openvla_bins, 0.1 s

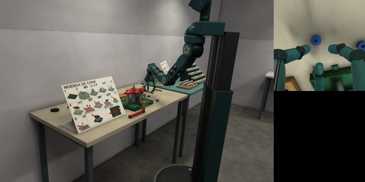R 112 -4 1920, -4 97 25, 15 25 -96, 43, tips 0 -30 152, 26 15 152, -26 15 152. Base. Camera 576, 4 -96 -27

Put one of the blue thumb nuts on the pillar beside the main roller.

129 136 133 128 128 128 75 128 128 128 128 128 128 128 128 128 128 128 128
